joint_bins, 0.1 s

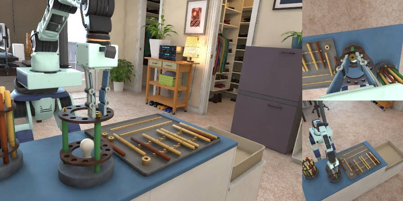R joints 3 57 -8 47 7 76 164, 695 -67 939, 0 0 -100, 13 -99 0, 24. Torso joints 326. Base. Camera 1232 -363 1131, -71 66 -25, 67 74 7

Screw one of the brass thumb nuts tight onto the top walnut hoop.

128 128 128 128 128 128 128 0 128 128 128 128
